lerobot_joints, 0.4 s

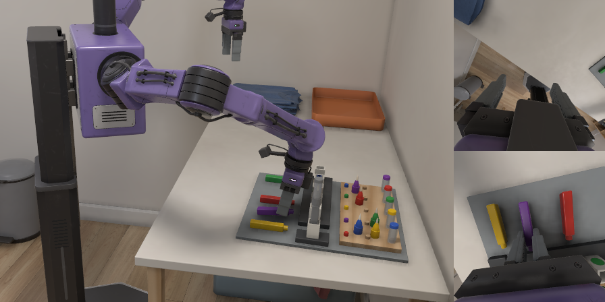R joints 124 67 31 99 86 81 -154, 442 -400 840, -16 9 -98, 50 86 -1, 17. L joints 143 43 47 97 -22 -104 70, 502 241 1102, 0 0 -100, 0 -100 0, 94. Torso joints 734. Base. Camera -106 -1523 1506, 30 87 -38, 95 -31 4
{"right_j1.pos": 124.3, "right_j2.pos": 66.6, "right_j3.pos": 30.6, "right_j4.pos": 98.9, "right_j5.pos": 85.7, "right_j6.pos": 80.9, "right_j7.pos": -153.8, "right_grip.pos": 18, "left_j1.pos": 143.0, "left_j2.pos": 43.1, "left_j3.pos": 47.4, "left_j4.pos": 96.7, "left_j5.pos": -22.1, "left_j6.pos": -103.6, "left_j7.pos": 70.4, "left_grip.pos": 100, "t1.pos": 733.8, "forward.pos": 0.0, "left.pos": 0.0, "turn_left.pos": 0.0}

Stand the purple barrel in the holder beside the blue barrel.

{"right_j1.pos": 142.4, "right_j2.pos": 86.3, "right_j3.pos": 24.5, "right_j4.pos": 122.4, "right_j5.pos": 39.7, "right_j6.pos": 81.7, "right_j7.pos": -131.8, "right_grip.pos": 0, "left_j1.pos": 142.9, "left_j2.pos": 43.1, "left_j3.pos": 47.4, "left_j4.pos": 96.7, "left_j5.pos": -22.2, "left_j6.pos": -103.5, "left_j7.pos": 70.4, "left_grip.pos": 100, "t1.pos": 734.5, "forward.pos": -0.2, "left.pos": 0.0, "turn_left.pos": 0.0}
